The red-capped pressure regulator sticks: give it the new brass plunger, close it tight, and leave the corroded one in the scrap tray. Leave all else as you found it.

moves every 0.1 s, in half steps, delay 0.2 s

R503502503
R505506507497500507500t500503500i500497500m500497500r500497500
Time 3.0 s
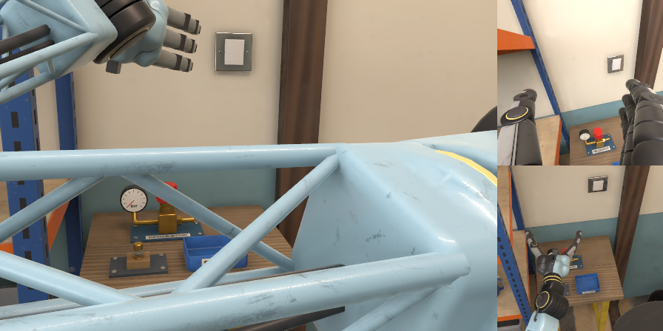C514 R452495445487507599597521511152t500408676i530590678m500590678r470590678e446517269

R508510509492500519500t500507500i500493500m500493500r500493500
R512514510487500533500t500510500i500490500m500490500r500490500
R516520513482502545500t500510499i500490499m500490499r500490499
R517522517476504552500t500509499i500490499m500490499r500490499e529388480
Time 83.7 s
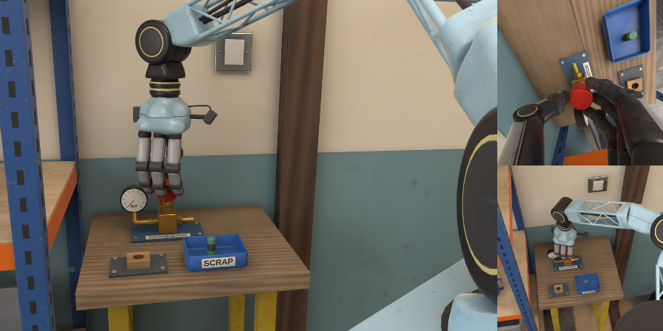C514 R458568483500600500471500404036t500471677i530517678m500530679r470517678e555458432

R498504499500596500500e456466475
R497504500500596500500
R499504502500596500500
R497504500500596500500t500500499
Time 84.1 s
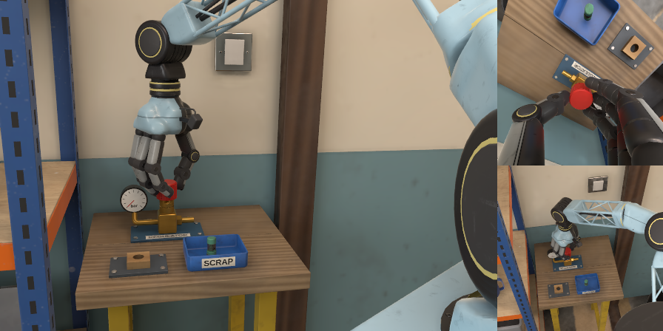C514 R458568483500600500417500444036t500471677i530517678m500530679r470517678e550453428

R497504500500596500500t500500498m500491497e454470474
R497504503500596500500t500502498
R500504503500596500500t500506497
R500502503500596500500t500509498
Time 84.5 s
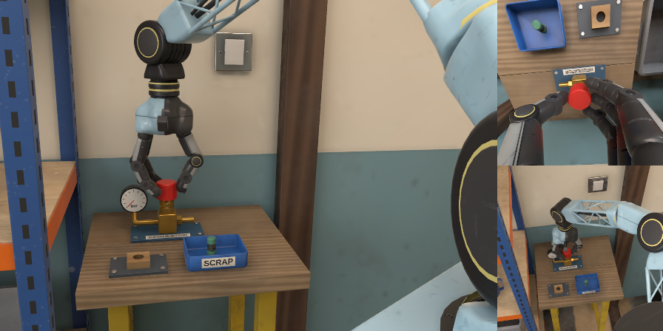C514 R457568483500600500400500509037t500468676i530517678m500528678r470517678e543448424

R500502503500596500500t500512498
R500502503500598500500e454476471
R500502503500600500500
R500502503500600500500t500503500
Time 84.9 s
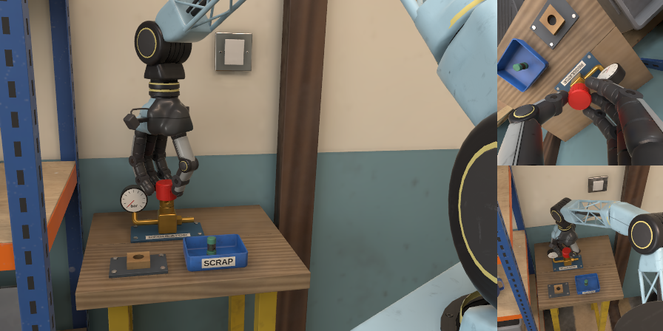C514 R457569483500600500423500564036t500469676i530517678m500528678r470517678e538444420

R500502503500600500500t500504500
R500504503501600498500t500506500e451482468
R500504503501600498500t500509499
R500504503500600500500t500511497m500493497
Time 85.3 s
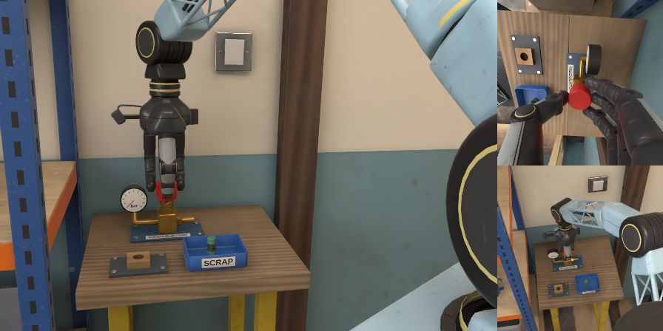C514 R457569483500600499485501599036t500469677i530517678m500528678r470517678e531441416

R500504503500600500500t500512496
R500504503501600498500
R499502504501600498500e451486466
R502502504501600498500
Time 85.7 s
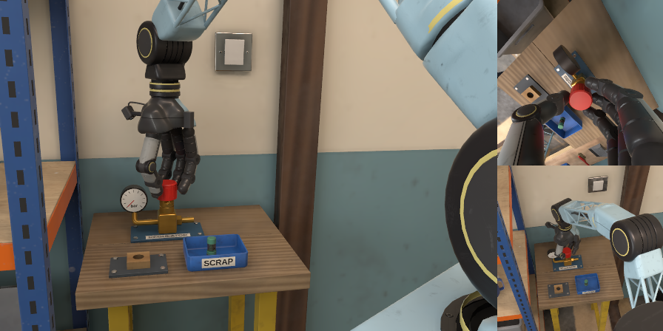C514 R457569483500600499561501579036t500471676i530517678m500530678r470517678e522438410

R503502505501600498500
R502502504501600498500
R502502504500600500500
R503502503500598500500e457494468
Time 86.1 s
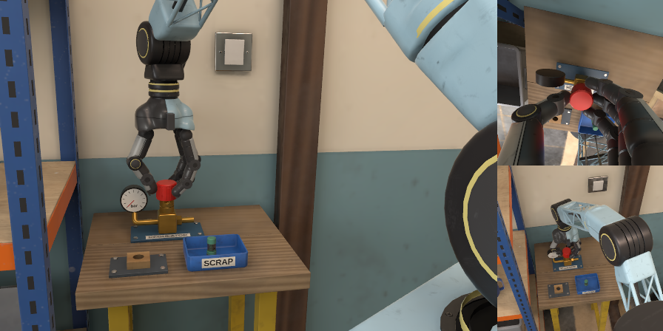C514 R457569483500600500596500528036t500472676i530517678m500531678r470517678e516437407

R503502503498598499500
R503502503500600497500
R502502501500598497500
R503502500501568498500
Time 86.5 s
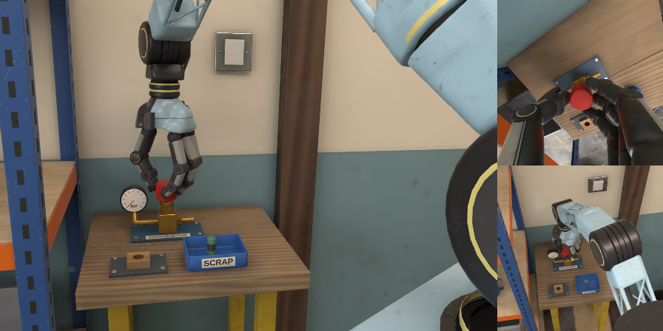C514 R457569483500600499586500450036t500472676i530517678m500531678r470517678e507438401

R503502500500530500500
hold
hold
Rt500499500m500494499
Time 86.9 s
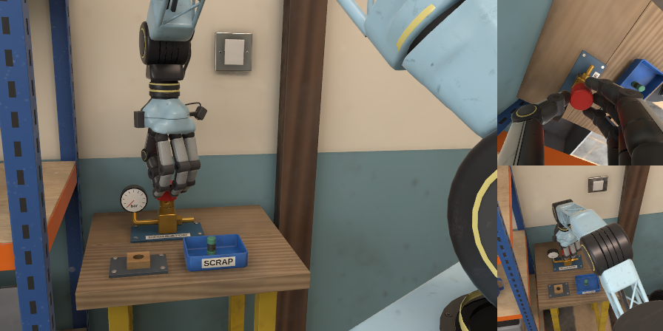C514 R457569483500600500567500425036t500472676i530517678m500531678r470517678e504438399

R503498500t500499500m500499500
R500490500i500501500m500501500r500501500
R500482500500494500500
R502478501500470500500t500501500i500502500m500502500r500502500
R502478501500442500500t500500499i500502500r500502500e518484494
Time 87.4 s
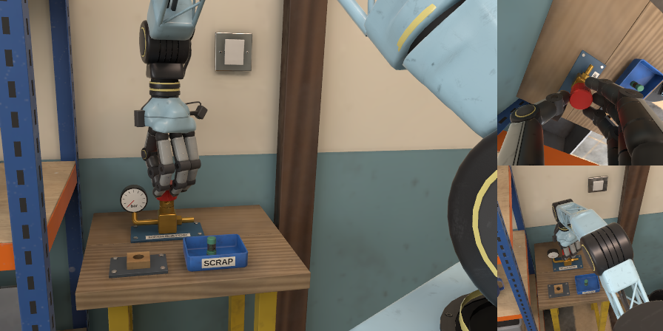C514 R457568483500600500567500426039t500470676i530517678m500531678r470517678e504437399

R502482504499420502500t500496500i500505500m500504500r500505500
R502488504499408502500t500493500i500510500m500508500r500510500
R502494501500404500500t500490500i500516500m500510500r500516500
R500500500500402500500t500491500i500515500m500509500r500516500
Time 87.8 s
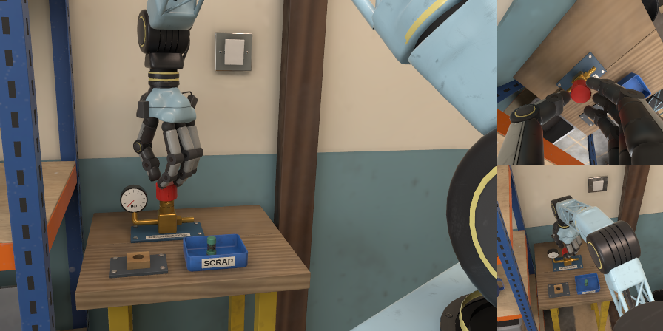C514 R457563483500600500592500462043t500468676i530521678m500535678r470521678e511435401

R502502501499402502500t500495500m500505500e525496510
R500504503499402502500m500501500
R502504504499402502500m500499500
R500502500499402502500m500498500
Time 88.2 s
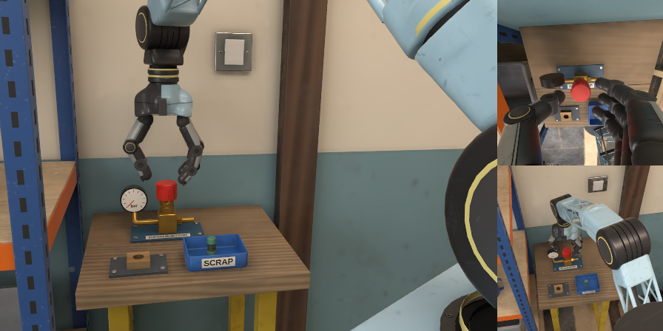C514 R457562483500600500597500523061t500460676i530536678m500544678r470537678e516435403

R502502501499402502500m500497500
R503502503499402502500m500497500e524500512
R502504501500402500500m500497500
R502504501500404500500m500497500
